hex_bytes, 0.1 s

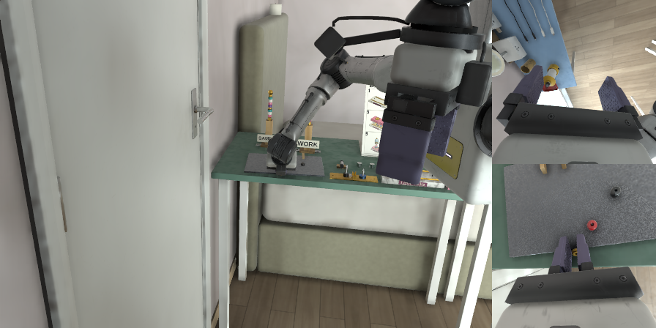R 133 573 1436, 7 68 73, 100 0 -9, 13. L 170 147 416, -6 100 -1, 57 4 82, 94. Camera 598, 1 36 93, 100 -2 0

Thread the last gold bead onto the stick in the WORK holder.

800800800800800800FFF800800800800800800000
